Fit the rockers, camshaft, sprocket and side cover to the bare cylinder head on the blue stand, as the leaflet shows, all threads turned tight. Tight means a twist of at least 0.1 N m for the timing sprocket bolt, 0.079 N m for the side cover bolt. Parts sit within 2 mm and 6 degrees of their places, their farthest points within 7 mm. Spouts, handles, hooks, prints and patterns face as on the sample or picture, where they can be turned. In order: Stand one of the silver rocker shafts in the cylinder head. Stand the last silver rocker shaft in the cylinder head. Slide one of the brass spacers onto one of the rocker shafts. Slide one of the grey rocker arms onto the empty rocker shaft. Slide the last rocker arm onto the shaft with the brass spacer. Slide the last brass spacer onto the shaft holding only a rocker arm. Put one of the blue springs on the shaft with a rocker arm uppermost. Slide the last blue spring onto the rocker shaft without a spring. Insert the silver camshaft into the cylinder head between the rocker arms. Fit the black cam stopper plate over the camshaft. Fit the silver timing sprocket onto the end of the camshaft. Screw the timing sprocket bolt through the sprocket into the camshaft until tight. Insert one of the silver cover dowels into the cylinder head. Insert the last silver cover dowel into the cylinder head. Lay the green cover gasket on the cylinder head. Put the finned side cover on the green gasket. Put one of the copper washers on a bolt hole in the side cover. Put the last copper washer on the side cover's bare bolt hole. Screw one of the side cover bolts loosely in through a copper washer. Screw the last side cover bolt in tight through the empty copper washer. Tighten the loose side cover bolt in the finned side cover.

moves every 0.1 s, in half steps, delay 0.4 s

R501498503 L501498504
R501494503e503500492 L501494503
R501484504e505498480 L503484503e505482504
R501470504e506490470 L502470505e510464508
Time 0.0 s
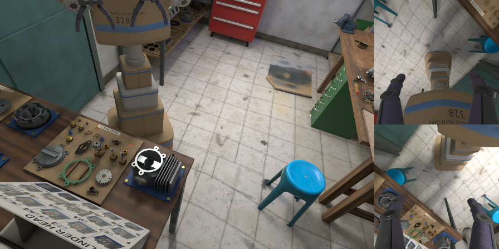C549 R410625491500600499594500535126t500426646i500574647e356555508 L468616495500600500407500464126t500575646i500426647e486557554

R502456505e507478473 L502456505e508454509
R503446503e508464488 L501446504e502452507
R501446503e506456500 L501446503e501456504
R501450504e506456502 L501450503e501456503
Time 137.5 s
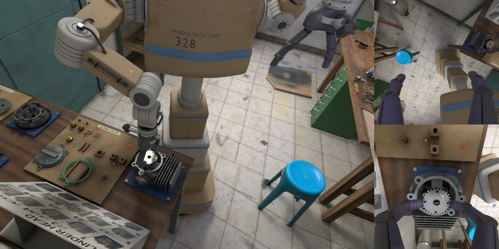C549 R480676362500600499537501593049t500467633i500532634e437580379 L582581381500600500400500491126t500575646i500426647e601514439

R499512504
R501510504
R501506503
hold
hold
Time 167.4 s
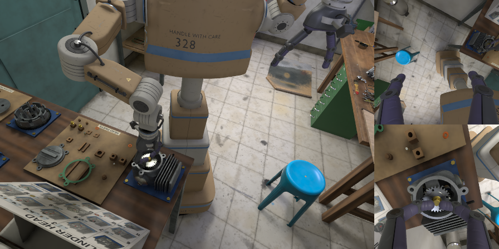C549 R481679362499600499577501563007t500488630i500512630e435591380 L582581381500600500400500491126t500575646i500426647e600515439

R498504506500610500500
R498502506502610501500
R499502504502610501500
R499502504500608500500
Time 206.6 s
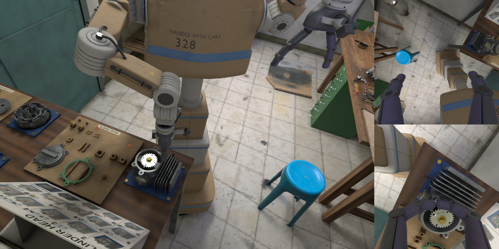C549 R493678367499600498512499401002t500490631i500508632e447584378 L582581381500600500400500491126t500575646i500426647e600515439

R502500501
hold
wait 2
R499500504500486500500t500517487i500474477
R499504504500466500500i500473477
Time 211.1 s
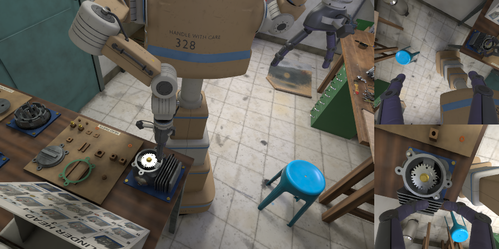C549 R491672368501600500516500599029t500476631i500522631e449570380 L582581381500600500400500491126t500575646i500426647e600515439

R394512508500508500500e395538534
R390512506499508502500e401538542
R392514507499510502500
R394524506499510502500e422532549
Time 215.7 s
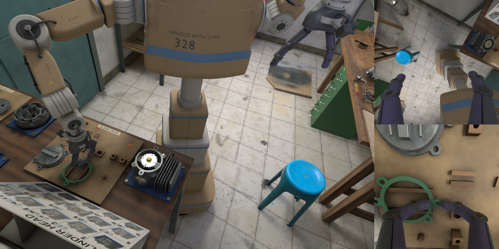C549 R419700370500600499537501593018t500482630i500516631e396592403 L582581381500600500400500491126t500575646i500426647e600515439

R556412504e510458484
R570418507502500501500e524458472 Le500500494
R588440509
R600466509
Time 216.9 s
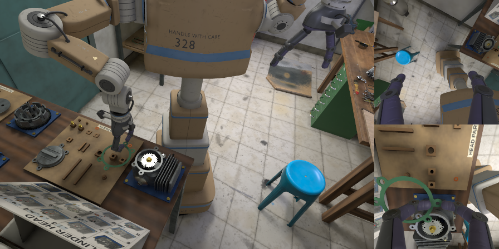C549 R461674373500600499537501593018t500482630i500516631e413580388 L582581381501600500400501491126t500575646i500426647e600515438

R542512506
R514522503
R501516503500498500500
hold
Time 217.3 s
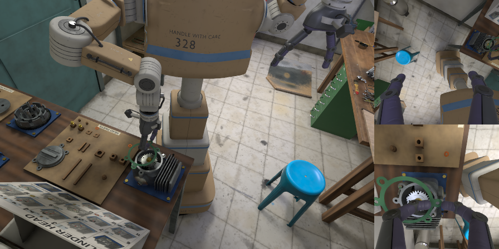C549 R482672375500600499537501593018t500482630i500516631e433580380 L582581381500600500400500491126t500575646i500426647e600515439

R497498501
hold
R499498502
R499504502503502499500
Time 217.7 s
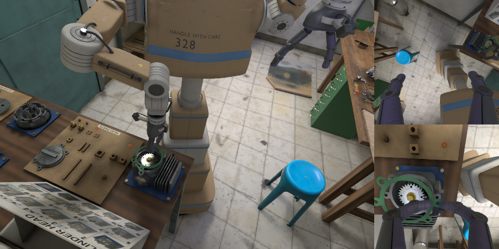C549 R486676375500600499536501593018t500482630i500516631e439583379 L582581381500600500400500491126t500575646i500426647e600515439

R500510500503502497500t500501500i500496498
R500512500503502497500
R499510502
hold
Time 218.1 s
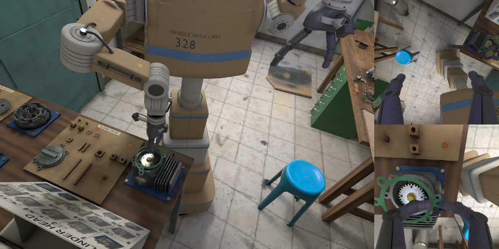C549 R486676375500600500536501593018t500482630i500516631e439583379 L582581381500600500400500491126t500575646i500426647e600515439

R501500503
R501498503
hold
hold
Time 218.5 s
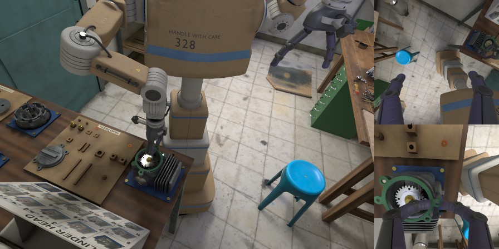C549 R486679375501600502537498593018t500481630i500516630e438585379 L582581381500600500400500491126t500575646i500426647e600515439

hold
R499498504
R497498503
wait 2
R499498502
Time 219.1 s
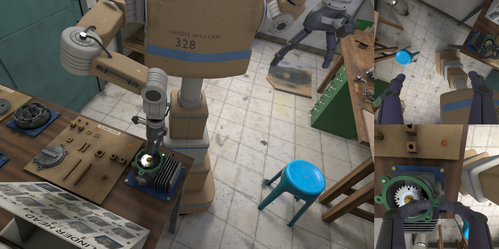C549 R486679375501600502538498593018t500481631i500515630e438585379 L582581381500600500400500491126t500575646i500426647e600515439

hold
R499500502
R501502504
R501504504
R501504503
R499504502
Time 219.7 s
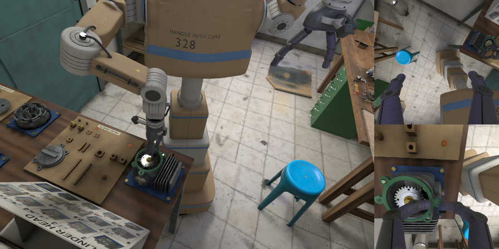C549 R486679375501600502537498593018t500481631i500515630e438585379 L582581381500600500400500491126t500575646i500426647e600515439

hold
hold
hold
Ri500499499
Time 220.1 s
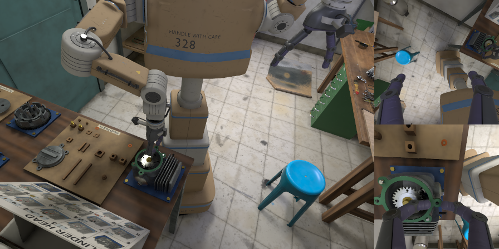C549 R486681375501600502537498593018t500481630i500515630e438586379 L582581381500600500400500491126t500575646i500426647e600515438

Rt500501500i500499500
Rt500498500i500502500
Rt500495500i500505500
Rt500494500i500507500
Rt500497500
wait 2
R499490502
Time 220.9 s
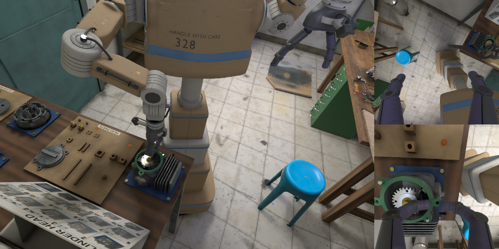C549 R486681375501600502537498593021t500479631i500517630e438586379 L582581381500600500400500491126t500575646i500426647e600515439

R499476502
R499468502
R501468503
R501476504
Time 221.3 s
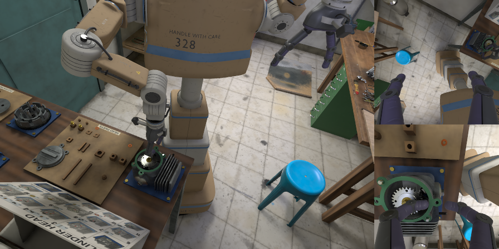C549 R486681375501600502537498593029t500477630i500522631e438586379 L582581381500600500400500491126t500575646i500426647e600515438

hold
R499494502
hold
hold
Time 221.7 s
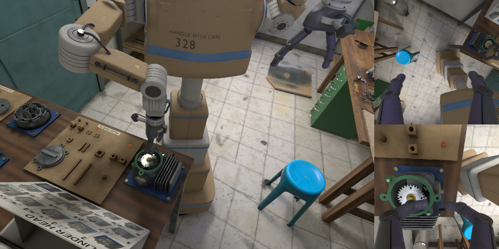C549 R486676375501600501537498593030t500476630i500523631e437583379 L582581381500600500400500491126t500575646i500426647e600515439

R495484502t500503499i500498499e497484501
R484474503t500504499i500497499e486470504
R453484501t500502500i500499500e463476510
R420502500t500501499i500498499
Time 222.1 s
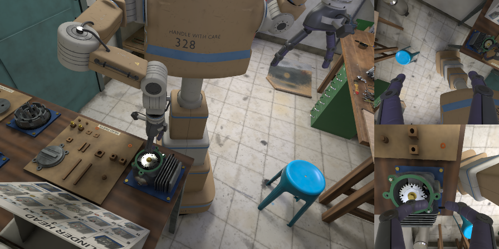C549 R486674375501600502537498593030t500476630i500523631e437582379 L582581381500600500400500491126t500575646i500426647e600515439

R397512498
R392518501t500501500
R390518500t500500501i500500501
R390518500497498501500t500501500i500498500
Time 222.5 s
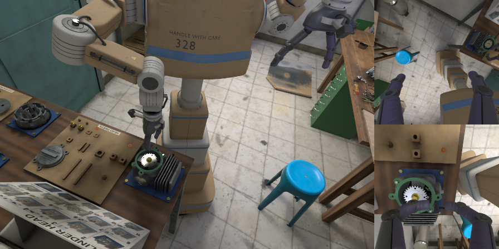C549 R481672375501600501537498593024t500480630i500521630e433578380 L582581381500600500400500492126t500575646i500426647e600515439

R390516500t500499500i500501501
R390512500t500502500i500498500
R392510499t500500501i500500501e443502554
R392510499t500501500i500497500e448498554
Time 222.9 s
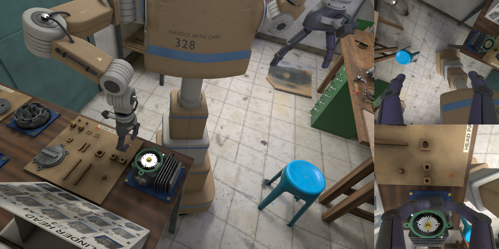C549 R459675374502600502537498593023t500480630i500520629e413580388 L582581381500600500400500491126t500575646i500426647e600515439

R392510499t500499500i500500501
R390512500499500504500
R392510499497500503500
R391510498i500501500
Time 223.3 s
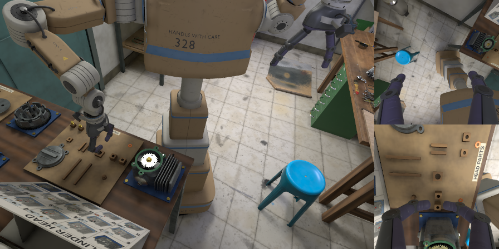C549 R435679374501600501537499593021t500481630i500519630e397581401 L582580381500600500400500491126t500575646i500426647e600515438

R390510500e479518535
R394510501
R407512500
R427514498497500503500
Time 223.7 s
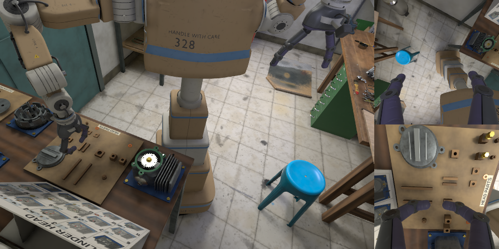C549 R412682373501600500537499593022t500480630i500518631e388582412 L582581381500600500400500491126t500575646i500426647e600515438

R460520501
R486524504
R501514503
hold
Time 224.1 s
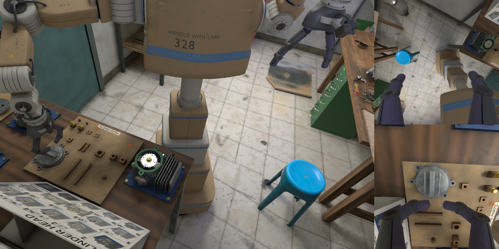C549 R389685373501600500537499593022t500480630i500519631e385585418 L582581381500600500400500491126t500575646i500426647e600515439

hold
hold
hold
hold
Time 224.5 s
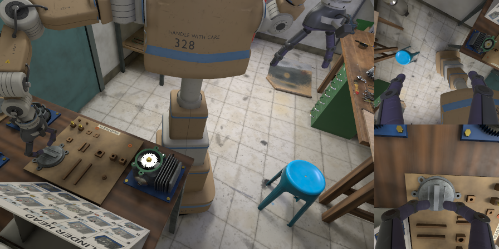C549 R384690372500600499537500593022t500480630i500519631e385587418 L582581381500600500400500491126t500575646i500426647e600515439

R504496501
hold
R504496501
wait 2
R503508503
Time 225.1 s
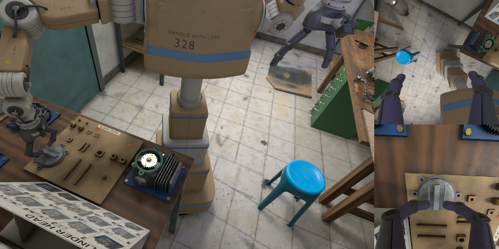C549 R384690372500600499537501593022t500480630i500519631e385587418 L582581381500600500400500491126t500575646i500426647e600515439

R505522504
R505526504502498501500
R503522503
R503512503
hold
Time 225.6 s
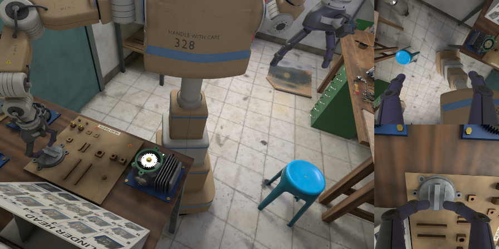C549 R384690372500600499537501593022t500480630i500519631e386588417 L582581381500600500400500491126t500575646i500426647e600515439

R501496503
hold
Rt500505500i500495500
hold
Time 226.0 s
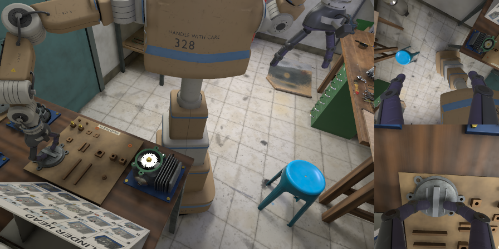C549 R384696372500600500536500593022t500480630i500519631e387590415 L582581381500600500400500491126t500575646i500426647e600515439

Rt500504500i500495500
Rt500503500i500495500
Ri500495500
Rt500503500i500495500
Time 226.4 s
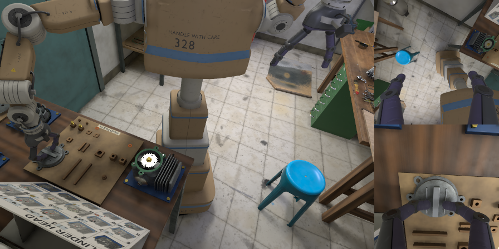C549 R384696372500600500536500593018t500483630i500517631e387590415 L582581381500600500400500491126t500575646i500426647e600515439

Rt500503500i500495500
Rt500499500i500499500
Rt500502498i500494496
hold
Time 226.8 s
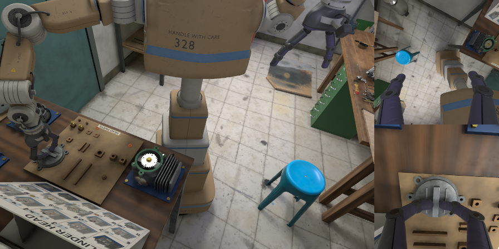C549 R384696372500600500536500593008t500487630i500511631e387590415 L582581381500600500400500491126t500575646i500426647e600515439

Rt500504498i500494497
Ri500493497
Rt500505498i500493496
Ri500492495
Rt500506497i500491495
R503494503
R506482502t500507496i500489494
R515468501
R543458498t500508495i500487492
R576456494
R596456493t500510494i500486491
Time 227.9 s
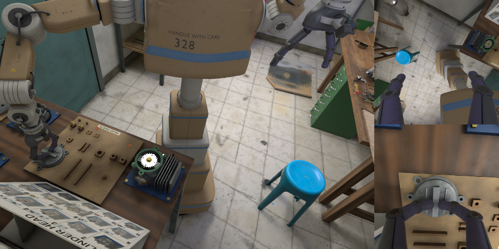C549 R384696373500600500536500593006t500487630i500510631e387590415 L582581381500600500400500491126t500575646i500426647e600515439

R602458493
R607458490t500511493i500484490e523482464
R607460490e531482454
R604460492e536482451
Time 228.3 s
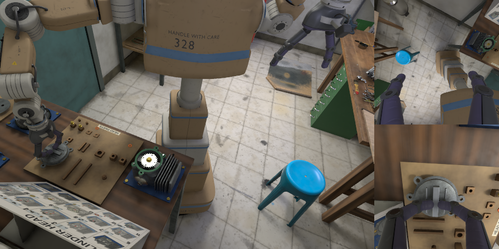C549 R393689372500600500536501593006t500487630i500509631e386587416 L582581381500600500400500491126t500575646i500426647e600515439

R606460492
R606458492
R606460492
R609464491
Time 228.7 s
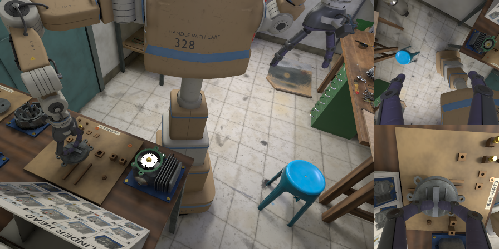C549 R414681369499600499536501593006t500487630i500510631e390584409 L582581381500600500400501491126t500575646i500426647e600515438

R609468491e573476443
R608474493e585470445
R609478491e587478450
R609482491e589484457
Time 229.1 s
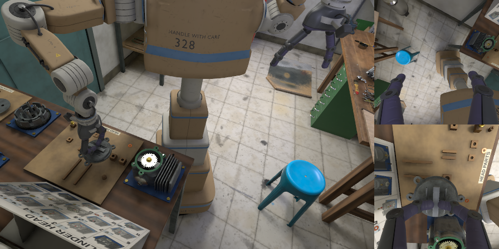C549 R436673367499600499536501593006t500487630i500510631e400581398 L582581381500600500400501491126t500575646i500426647e600515439

R608484493e595478463
R591488493e583486474
R573494496e565498482
R542510500e542510489
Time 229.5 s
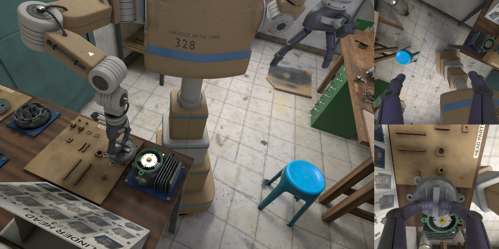C549 R459668365499600500536501593006t500487630i500510631e417576387 L582581381500600500400500491126t500575646i500426647e600515439

R515520501
R500514500
hold
hold
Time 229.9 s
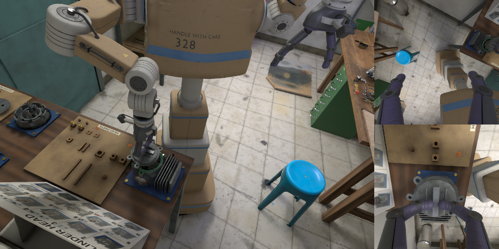C549 R479666363499600500536500593006t500487630i500510631e435573381 L582581381500600500400500491126t500575646i500426647e600515439

hold
hold
R499498504
R499500502500502500500
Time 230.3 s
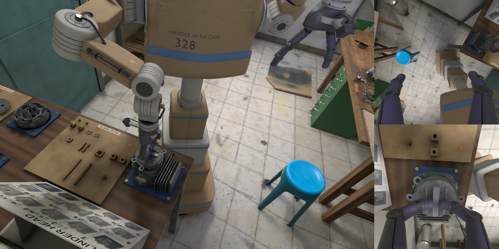C549 R481669363499600500536500593006t500487630i500510631e437575380 L582581381500600500400500491126t500575646i500426647e600515439

R499506502501502498500
R500510500501502498500
R497510501
R499506502
hold
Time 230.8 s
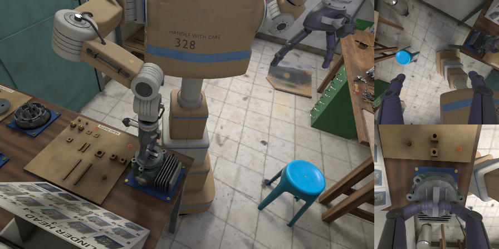C549 R481670363500600500537500593006t500487630i500510631e437575380 L582581381500600500400500491126t500575646i500426647e600515439

hold
hold
hold
R499496502
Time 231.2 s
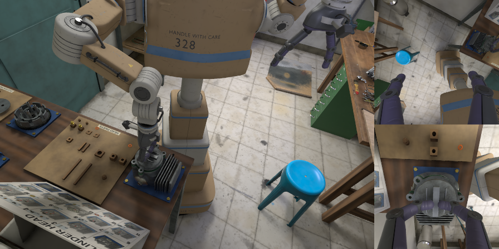C549 R481672362500600500537500593006t500487630i500510631e436577380 L582581381500600500400500491126t500575646i500426647e600515439

R497498503
hold
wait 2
R501496503
R502496501
